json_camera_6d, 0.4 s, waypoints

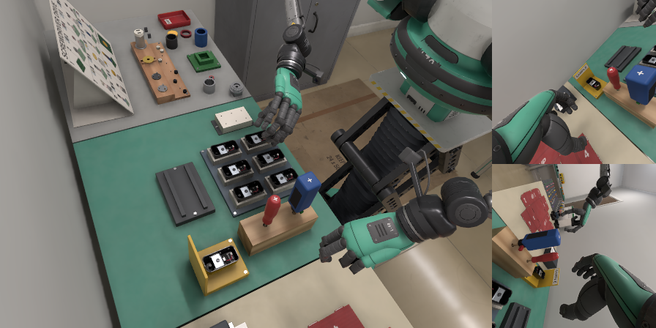R 46 -75 746, -62 74 24, 36 55 -76, 67, tips 15 6 124, 21 88 125, 4 88 126, -13 88 122, -27 87 109. L 185 162 622, -12 57 82, 97 -10 20, 54, tips 15 -12 124, 23 -81 125, 6 -81 126, -10 -40 66, -21 -40 60. Base. Camera 1584, 11 -59 -80
{"right": {"position": [0.046, -0.075, 0.746], "rotation": [0.692, 0.386, 0.610, 0.363, 0.546, -0.756], "gripper": 0.067, "thumb": [0.015, 0.006, 0.124], "index": [0.021, 0.088, 0.125], "middle": [0.004, 0.088, 0.126], "ring": [-0.013, 0.088, 0.122], "little": [-0.027, 0.087, 0.109]}, "left": {"position": [0.185, 0.162, 0.622], "rotation": [-0.195, -0.819, 0.540, 0.974, -0.097, 0.205], "gripper": 0.054, "thumb": [0.015, -0.012, 0.124], "index": [0.023, -0.081, 0.125], "middle": [0.006, -0.081, 0.126], "ring": [-0.010, -0.040, 0.066], "little": [-0.021, -0.040, 0.060]}, "base": [0.000, 0.000, 0.000]}

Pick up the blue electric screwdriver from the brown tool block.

{"right": {"position": [0.088, -0.040, 0.721], "rotation": [0.855, 0.001, 0.518, 0.379, 0.680, -0.627], "gripper": 0.067, "thumb": [0.015, 0.006, 0.124], "index": [0.021, 0.088, 0.125], "middle": [0.004, 0.088, 0.126], "ring": [-0.012, 0.088, 0.122], "little": [-0.027, 0.087, 0.109]}, "left": {"position": [0.185, 0.162, 0.622], "rotation": [-0.195, -0.819, 0.540, 0.974, -0.097, 0.204], "gripper": 0.054, "thumb": [0.015, -0.012, 0.124], "index": [0.023, -0.081, 0.125], "middle": [0.006, -0.081, 0.125], "ring": [-0.010, -0.040, 0.066], "little": [-0.021, -0.040, 0.060]}, "base": [0.000, 0.000, 0.000]}
